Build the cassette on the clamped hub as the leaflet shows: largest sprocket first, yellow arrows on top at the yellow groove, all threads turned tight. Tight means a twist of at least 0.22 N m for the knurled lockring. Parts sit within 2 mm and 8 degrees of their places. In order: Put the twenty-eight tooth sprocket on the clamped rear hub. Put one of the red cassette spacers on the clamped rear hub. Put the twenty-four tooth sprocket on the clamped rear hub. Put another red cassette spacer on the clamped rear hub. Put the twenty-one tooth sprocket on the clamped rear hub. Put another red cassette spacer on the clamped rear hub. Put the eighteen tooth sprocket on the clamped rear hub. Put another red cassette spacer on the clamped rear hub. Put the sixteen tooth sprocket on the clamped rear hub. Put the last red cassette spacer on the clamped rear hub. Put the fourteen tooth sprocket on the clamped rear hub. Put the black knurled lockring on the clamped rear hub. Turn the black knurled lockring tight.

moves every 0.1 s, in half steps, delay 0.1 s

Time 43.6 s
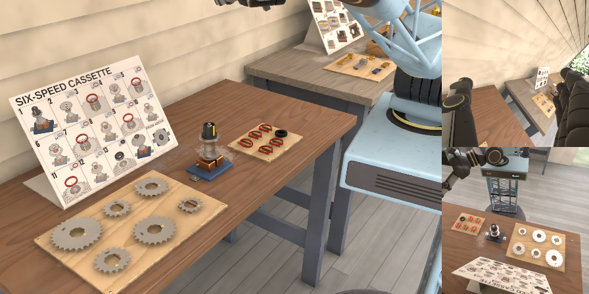C531 R518563572492514599589456513153t500408676i530590678m500590678r470590678e541521394

hold
Ri500503499r500503499
Ri500513494r500513494
Ri500520490r500520490
Ri500528483r500528483
Ri500521485r500521485
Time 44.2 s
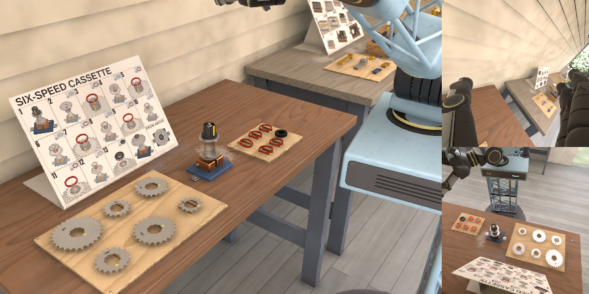C531 R518563572492514599589456513153t500408676i530606671m500590678r470606671e541521394

Ri500511491r500511491
Ri500505496r500505496
hold
Ri500507494r500507494
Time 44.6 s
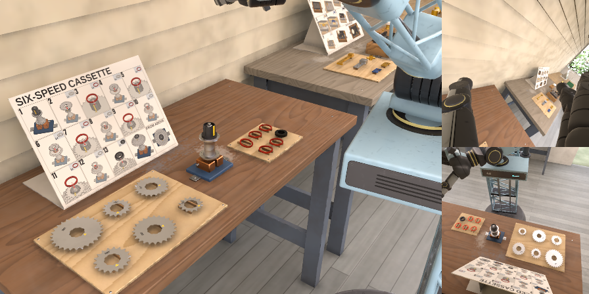C531 R518563572492514599589456513153t500407676i530619662m500590678r470619662e541521394

R487506494497496501500t500504500m500497500
R468516483494490499500t500507500i500503497m500493500r500503497
R447526471489482499500t500510500m500490500
R430534461486476498500t500510499m500490499
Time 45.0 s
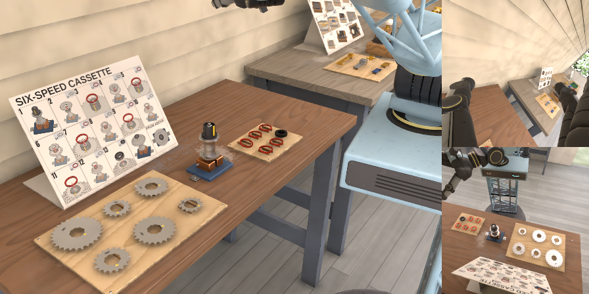C531 R512566569486518597588456521145t500415676i530624657m500583679r470624657e546515395

R422540453481474498500t500509499m500490499
R419542446482472496500t500508500m500490500
R418540438482472496500t500507500m500495500
R422540436480470495500t500502500
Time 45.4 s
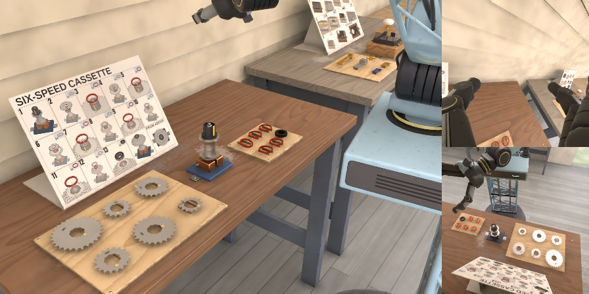C531 R497574560471529591582458539125t500424676i530625657m500572678r470625657e555504400

R425540433481470493500t500503501i500497503m500486501r500497503
R430540431481470493500t500497500i500501500m500498500r500501500
R433538425482470492500t500501500
R434538424482470492500t500502500i500501499m500502500r500501499
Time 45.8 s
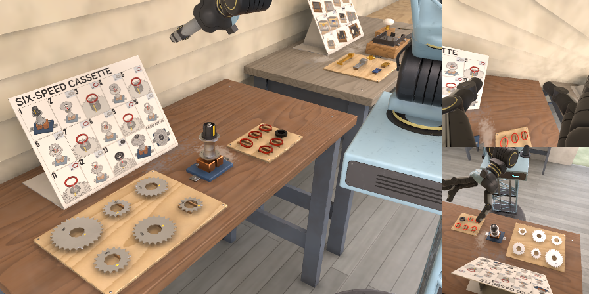C531 R482583545455542579570461560117t500425677i530624657m500565679r470624657e565492409

R439538422483470490500t500504499m500503499
R443538417483470490500m500502500
R447536414483470490500
R450536411483470488500
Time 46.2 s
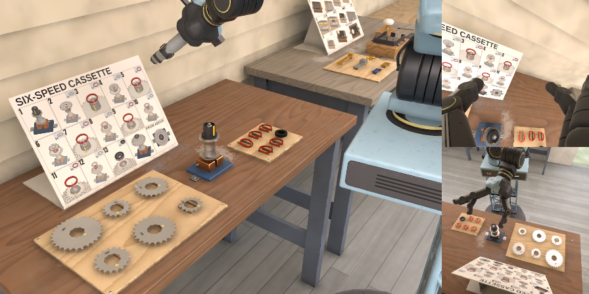C531 R469591528444553563553464577117t500429676i530623658m500569678r470623658e572483420

R456536409484470486500
R461536407484468486500
R466534405485468484500
R471534405485468484500
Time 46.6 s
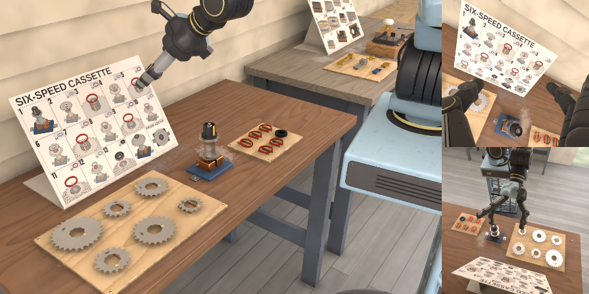C531 R459600506438566543529469590118t500429676i530623658m500569678r470623658e576476434

R475534401486466483500
R481532403489466482500
R487532408489466482500
R492530406489466480500
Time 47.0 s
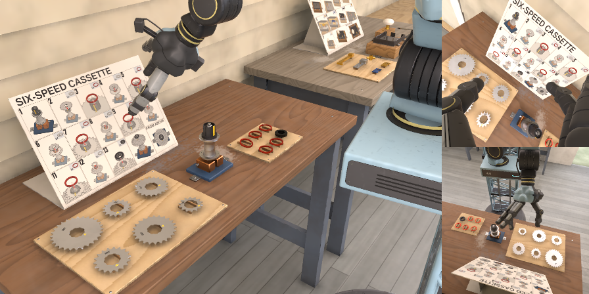C531 R454607488439575525507473596118t500429676i530623658m500569678r470623658e575474442

R497528411489466480500
R502526413492468479500
R507526417494468480500
R512526420495466478500
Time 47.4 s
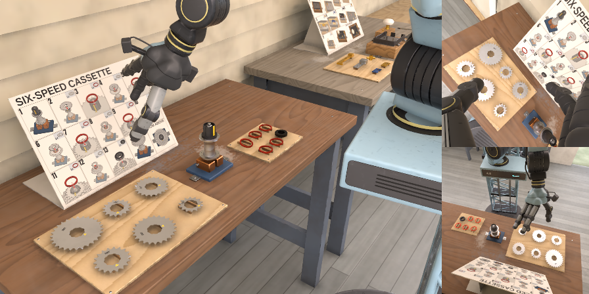C531 R454613468447585508481479596118t500429676i530623658m500569678r470623658e573473450

R513522433496470480500
R513518447497476483500
R510512465497484488500
hold
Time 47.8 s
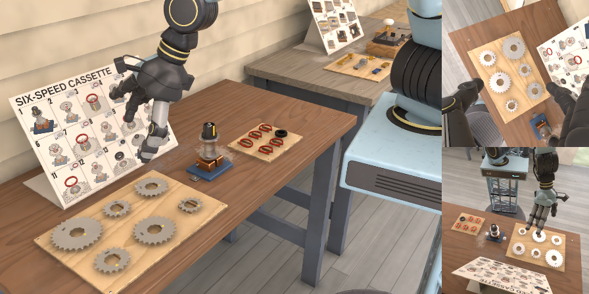C531 R457618455458591497460485591118t500429676i530623658m500569678r470623658e569474451

R503500499
hold
R500500500500498500500
R489514499501502498500
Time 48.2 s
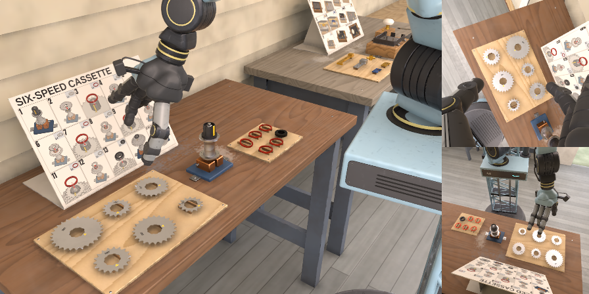C531 R457618454460591495458486590118t500429676i530623658m500569678r470623658e569474452

R472532498501506494500
R453554492501512487500e426538470
R440570492501518483500e402552473
R434578494501522483500e395564470
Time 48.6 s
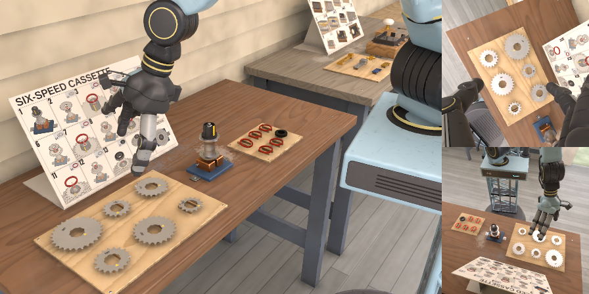C531 R451626453465594498463488592118t500429676i530623658m500569678r470623658e560478448

R433578492499522482500e397572460
R434578490499520482500
R432580491499520484500
R431582493497520483500
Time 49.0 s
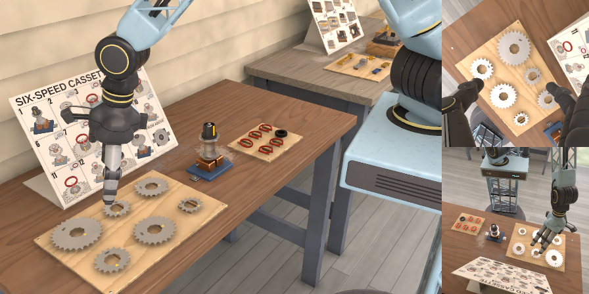C531 R437643451479598503476492597118t500429676i530623658m500569678r470623658e538493440

R431582493497520483500
R434576494497520483500
R442568493495522482500
R453554496493520486500
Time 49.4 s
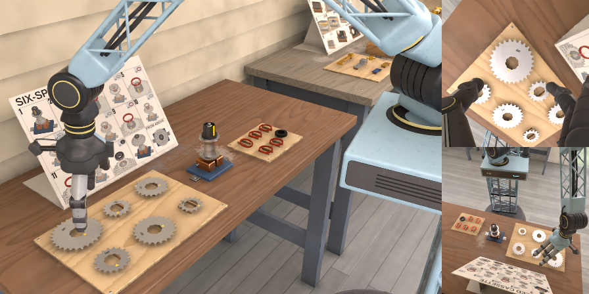C531 R423660449493600503491497600118t500429676i530623658m500569678r470623658e519514435

R466540498496514489500
R479524497496508494500
R490510498
hold
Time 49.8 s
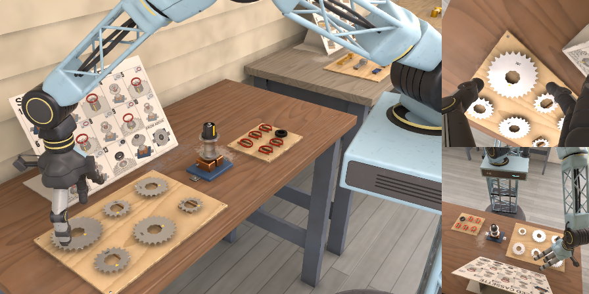C531 R417668449501600500500500600118t500429676i530623658m500569678r470623658e509528436

hold
hold
R502518496
R502534495
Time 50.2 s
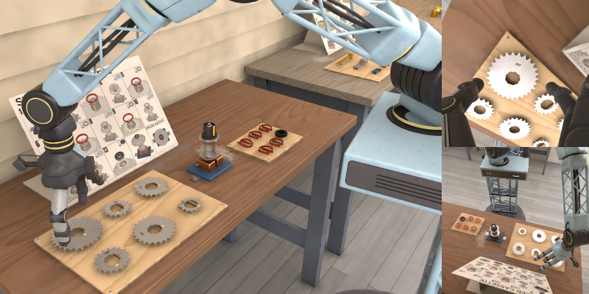C531 R417668449500600500500500600118t500429676i530623658m500569678r470623658e509528436

R502536495
R501524498
R500510500
hold
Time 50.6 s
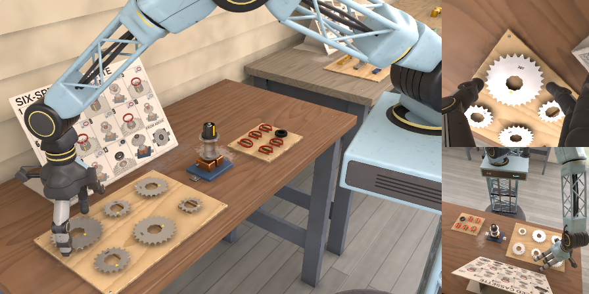C531 R417674448500600500500500600118t500429676i530623658m500569678r470623658e507532435

hold
Rt500501500m500499500
Rt500505500m500496500
hold
Rm500495500
Rm500495500
Rt500502500m500495500
Rt500503500m500495500
Rt500503500m500495500
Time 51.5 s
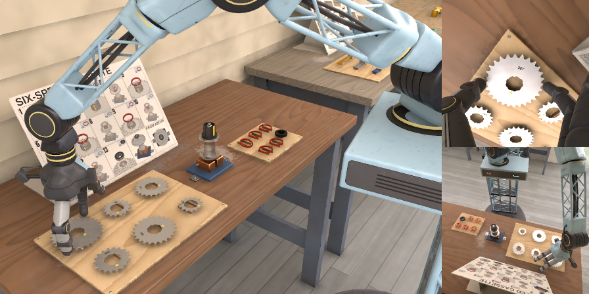C531 R417674448500600500500500600103t500435676i530623658m500560678r470623658e507532435

Rt500504500m500495500
Rt500504500m500499500
Rt500504500m500501500
Rt500504500
Rt500504500
Rt500504500
Rt500504500
hold
Rt500503500
hold
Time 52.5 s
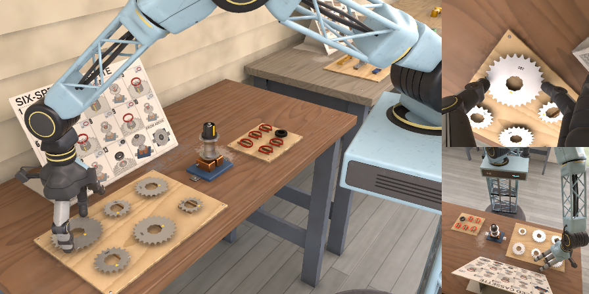C531 R417674447500600499500501600096t500441675i530623658m500560678r470623658e507532435

Rt500503500
hold
hold
Rt500503501
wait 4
Rt500497500
Rt500501500i500501499m500494500r500501499
Rt500505500i500497502m500488500r500497502
Rt500507500i500493506m500486500r500493506
Rt500508500i500493506m500488500r500493506
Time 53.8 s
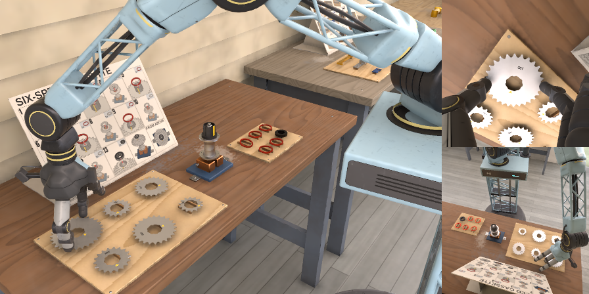C531 R417674448500600499500501600088t500444676i530619662m500555678r470619662e507531435

Rt500510499i500495504m500487499r500495504
R501502498t500510499i500495503m500487499r500495503
R500500500t500511499i500495503m500486499r500495503
Ri500496503r500496503
R500498500i500492505r500492505
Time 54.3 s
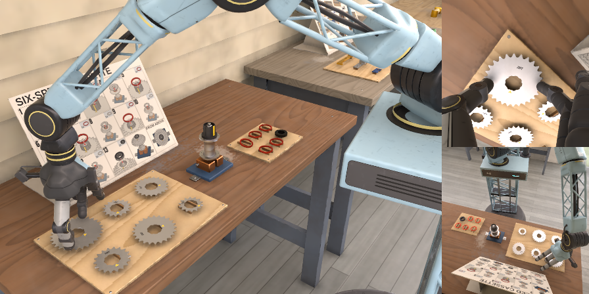C531 R417674448500600500500500600081t500447676i530611668m500551678r470611668e507531435

Ri500493504r500493504
R500496500i500497502r500497502
R500494500i500497501r500497501
R500492500
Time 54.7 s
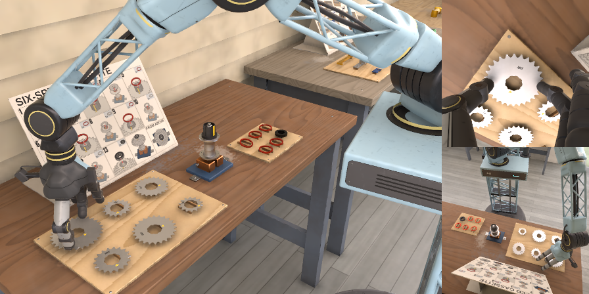C531 R417674448500600500500500600081t500448676i530604672m500551678r470604672e507531435

R502490501
R502486501i500496502r500496502
R500482500i500495502r500495502
R500486500
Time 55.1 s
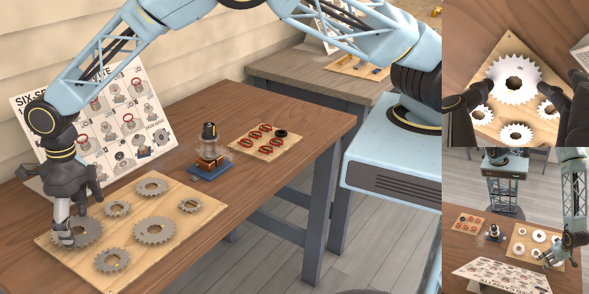C531 R417671448500600500500500600080t500448676i530600674m500551678r470600674e508529435

Ri500496502r500496502
hold
hold
R508482510
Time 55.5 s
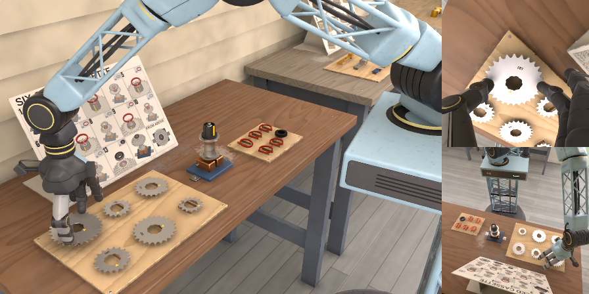C531 R417670448500600500500500600081t500448676i530595676m500551678r470595676e508529435

R520466523
R536450541500504500500
R551446552501506498500
R560444565500508496500
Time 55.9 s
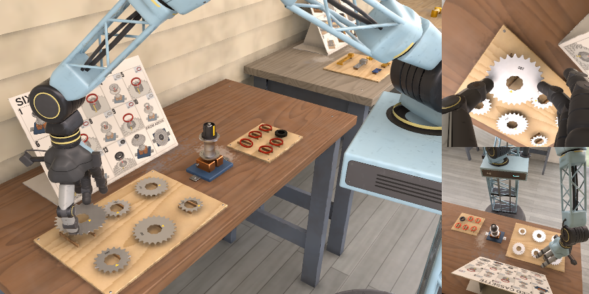C531 R421664452500600500501500600082t500447676i530595677m500552678r470595677e512523437

R568446573498510495500
R570448578498512495500
R572448579501512494500e541446525
R572448577501512494500e540450523
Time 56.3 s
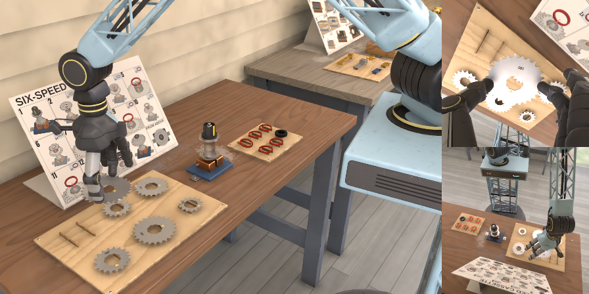C531 R436652468502600499509501600082t500447676i530595677m500552678r470595677e522507445

R572450577501512494500
R573452580499512493500
R574456582499512493500
R577464581498512495500
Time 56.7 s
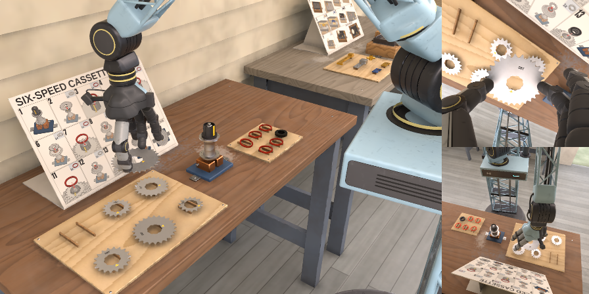C531 R450643483505600498517501599082t500447676i530595677m500552678r470595677e528499450

R578470584500512496500
R580480585500512496500
R578488584499512493500
R577496586499512493500
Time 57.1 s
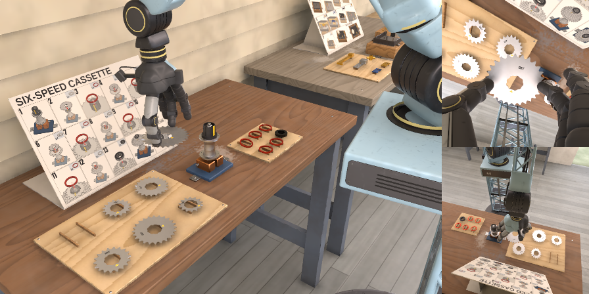C531 R468636502508600497527501596082t500447676i530595677m500552678r470595677e537489461

R577500586498512495500
R570504574500510496500
R558506562500508496500e503498521
R538506542
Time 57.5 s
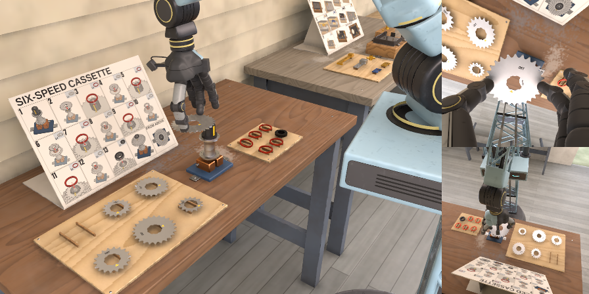C531 R482637517510599495534502594081t500448676i530595677m500552678r470595677e540487467

R527506528
R513502515
hold
hold
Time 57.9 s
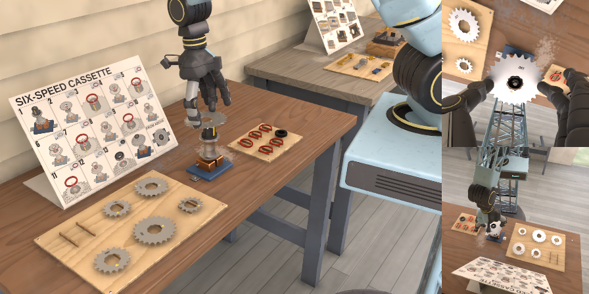C531 R488638524511599494535501594081t500448676i530595677m500552678r470595677e540487470

R500498500
hold
hold
R505506498
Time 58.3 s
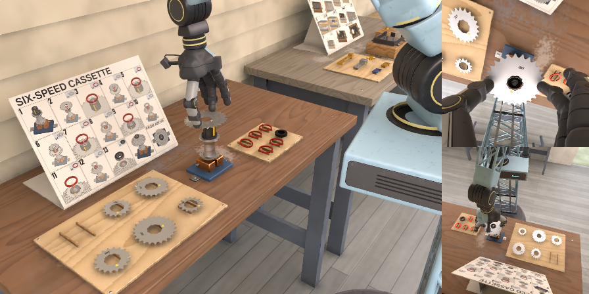C531 R488638524512599495535501594081t500448676i530595677m500552678r470595677e540487470

R510510498
R510512498
R508510497
R505506498
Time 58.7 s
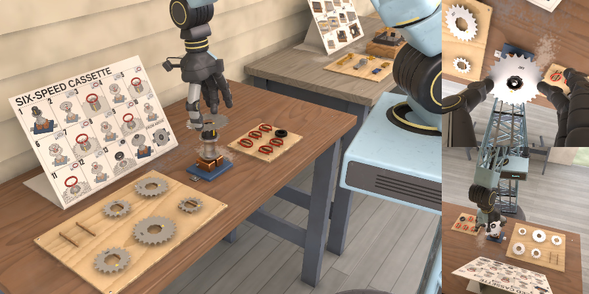C531 R489640523512599495535501594081t500448676i530595677m500552678r470595677e539488470

hold
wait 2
R501502498
R503504497
R503506497
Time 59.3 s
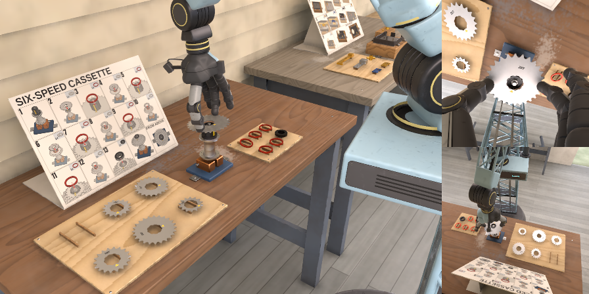C531 R490641523512599495535501594081t500448676i530595677m500551678r470595677e539488470

R503504499
R503502499
R504502500
R504502500501502503500
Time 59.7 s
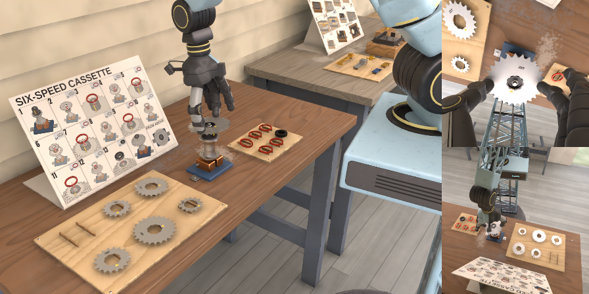C531 R491642523512599495535501594080t500448676i530595677m500551678r470595677e539488470

R505502498502502505500
R505502498503500508500
R505500498502500510500
R504500500501500507500
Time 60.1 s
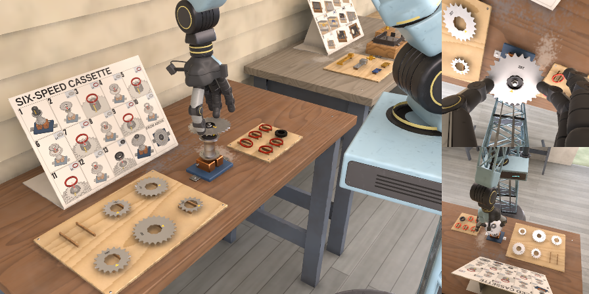C531 R491642523507600496536501593080t500448676i530595677m500551678r470595677e542486471

hold
hold
R503502499
R503504499
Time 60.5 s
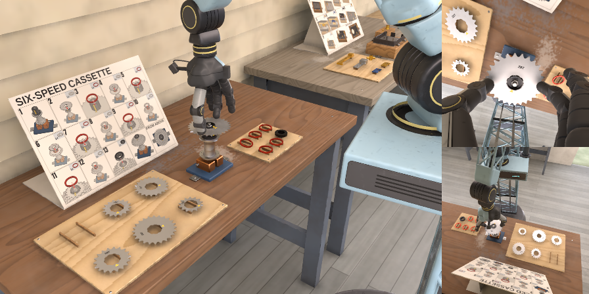C531 R491642523505600497536502593080t500448676i530595677m500551678r470595677e542486471

hold
hold
hold
R500506500
R500512500
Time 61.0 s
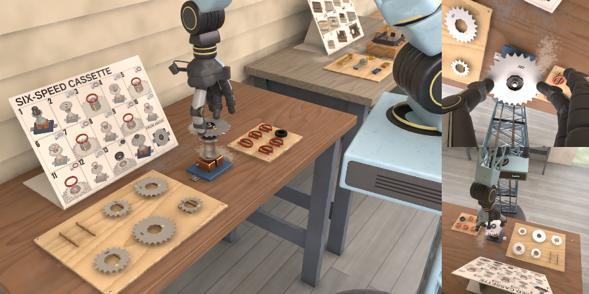C531 R491643522505600497536502593080t500448676i530595677m500551678r470595677e542486471

R500516500
R502516501
R502516501
R500514500
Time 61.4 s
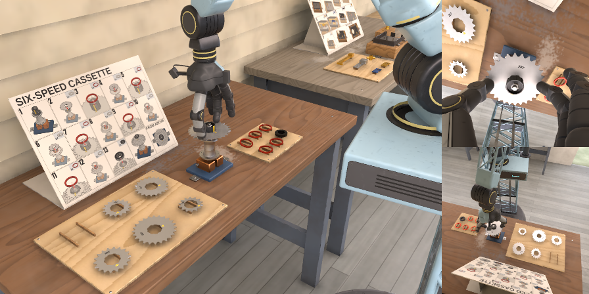C531 R491646523505600496536502593080t500448676i530595677m500550678r470595677e540487472

R500512500
R502508501
hold
hold
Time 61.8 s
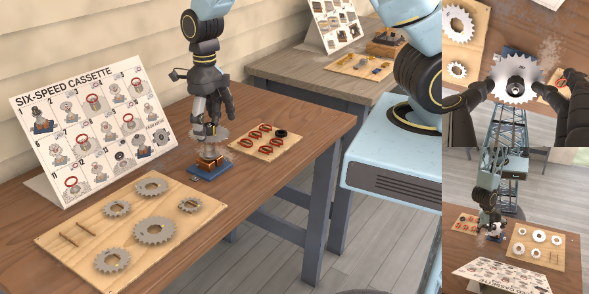C531 R491648522505600497536501593068t500449676i530595677m500540677r470595677e539488472

R502504501
R502502501
hold
hold
hold
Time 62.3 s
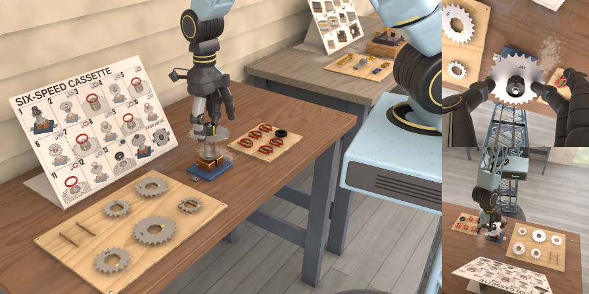C531 R491648522505600497536501593065t500451676i530595677m500539677r470595677e539488472

hold
Rm500499500
Rt500499500i500508496m500507501r500508496
Rt500486501i500520488m500521502r500520488
Rt500482500i500521487m500531502r500521487
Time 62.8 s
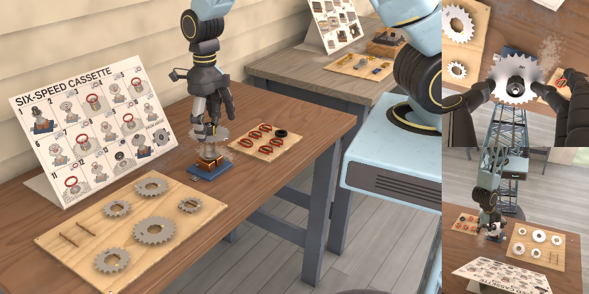C531 R491648522505600497536501593064t500451676i530596676m500538677r470596676e539488472

Rt500477500i500516489m500530501r500516489
Rt500479498i500513490m500524498r500513490
Rt500490499i500509493m500507499r500509493
Rt500497500i500506495m500500499r500506495
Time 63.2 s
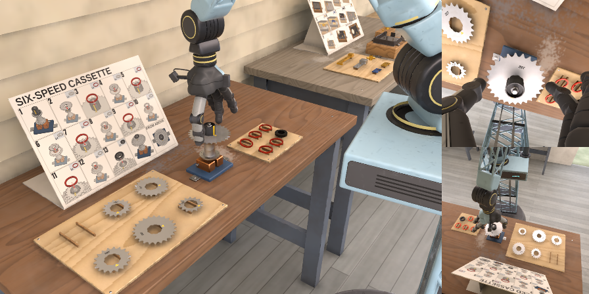C531 R491648522505600497536501593119t500429676i530619662m500571678r470619662e538488472

Rt500501500m500497500
hold
hold
hold
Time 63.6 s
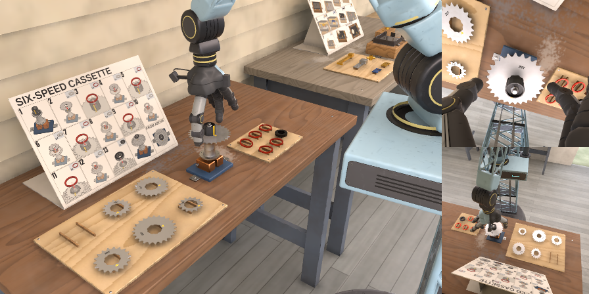C531 R491648522505600496536502593121t500427676i530624657m500571678r470624657e538488472

R500498500
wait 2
R500496500
R500490500
R502480501
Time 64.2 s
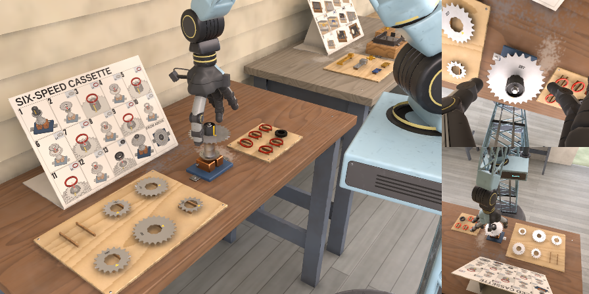C531 R491648522505600496536502593121t500427676i530624657m500571678r470624657e539488472

R502474501
R500480500
hold
hold
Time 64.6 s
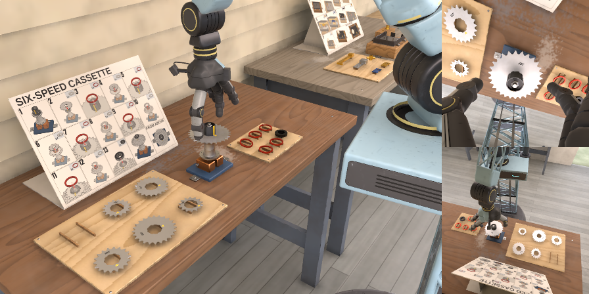C531 R491643522505600497536502593121t500427676i530624657m500571678r470625657e542486471

hold
hold
Rt500497501m500502501
Rt500490502m500509502
Rt500484501m500515501
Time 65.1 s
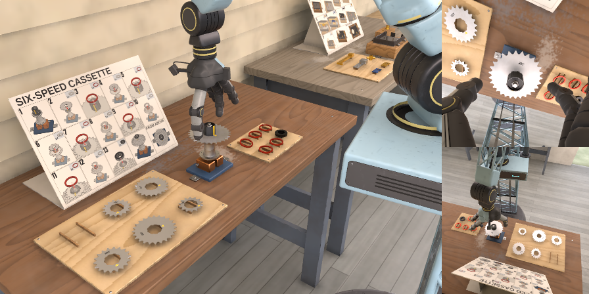C531 R491643522505600496536502593125t500425676i530624657m500573678r470625657e542486471

Rt500486500m500515500
Rt500492500
Rt500495499m500504499
Rt500497499
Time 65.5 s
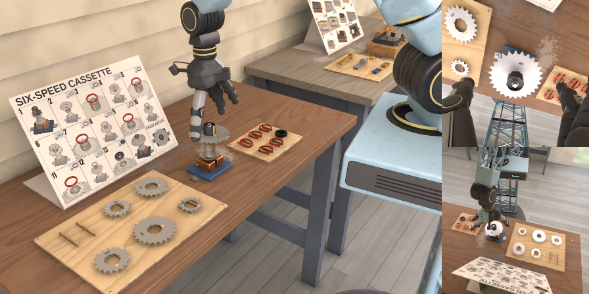C531 R491643522505600496536502593153t500410677i530624657m500590678r470625657e542486471

hold
hold
R501492503
R503484503501500503500t500502500m500498500
R507478508502502510500t500505500m500494500
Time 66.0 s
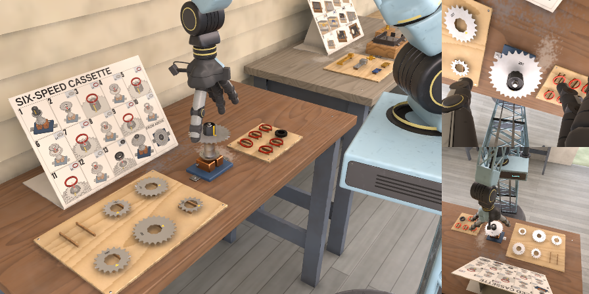C531 R491642523505600497536501593153t500408676i530624657m500590678r470625657e543485471

R516476514502506519500t500508500m500492500
R524478524502512525500t500510500m500490500
R531482534504516526500t500510500m500490500
R532488536502516525500t500509500m500490500
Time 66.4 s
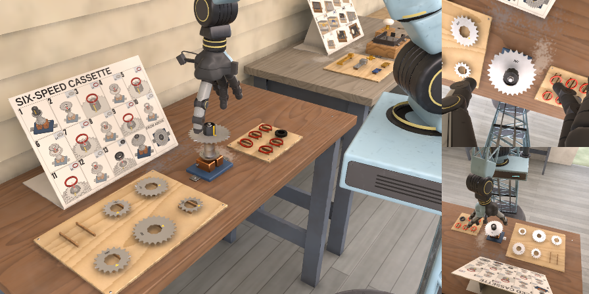C531 R495638526491600498541505591139t500418676i530624657m500579678r470625657e555478476

R532492536502516525500t500507500m500490500
R534496540500516524500t500506500m500489500e546482539
R534498540499516522500t500506499m500489500e537486535
R533500539499516522500t500507499m500489500e528492535
